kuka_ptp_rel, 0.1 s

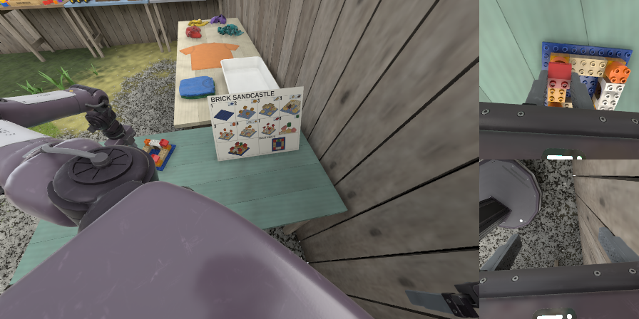R joints 159 67 -138 141 -84 28 110, 315 -266 286, 0 0 -100, 70 -71 0, 110. L joints 74 114 -105 79 -62 12 -5, 143 700 75, 0 0 -100, 88 47 0, 30. Torso joints 699. Base. Head 39 55. Camera 108 47 659, 44 36 -82, 63 -78 0

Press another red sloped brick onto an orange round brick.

L: PTP_REL {A1 0.03, A2 -0.02, A3 -0.22, A4 0.03, A5 0.20, A6 0.00, A7 0.06}
L: GRIP(0.2)
